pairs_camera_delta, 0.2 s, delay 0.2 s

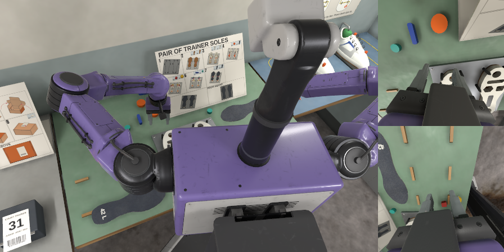R 331 -3 1092, -5 61 79, 55 68 -48, 42. L -126 -22 1133, -5 61 79, 100 -3 9, 59. Base. Camera 968, 5 -61 -79

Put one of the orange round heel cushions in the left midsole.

R: position x=+0 y=+0 z=+0 | L: position x=-67 y=-87 z=+62 rotation rx=-0.2 ry=+8.0 rz=+10.0 | base forward=+0 left=+0 turn_left=+0.0
